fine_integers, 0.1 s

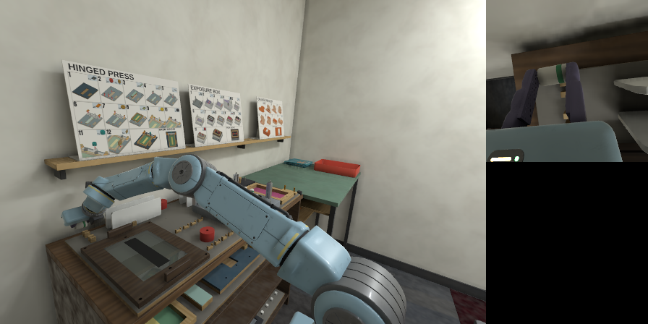R 886 70 864, 71 3 -70, 3 -100 -1, 33. Base. Camera 61 346 1254, 54 -81 -21, -82 -57 6
88647,6982,86423,-28775,-299,-12031,3264,0,0,0

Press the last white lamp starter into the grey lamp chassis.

84956,5825,88547,-28449,1625,-11409,77,3,-24,-1
